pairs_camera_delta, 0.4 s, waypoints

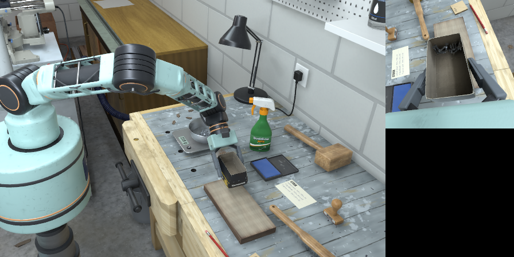R 126 139 1226, 27 95 -17, -93 20 -32, 72. Camera 1731, 0 -84 -53

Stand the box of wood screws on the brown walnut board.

position x=+14 y=+69 z=-41 rotation rx=-6.8 ry=+0.6 rz=-2.5 grip=-9
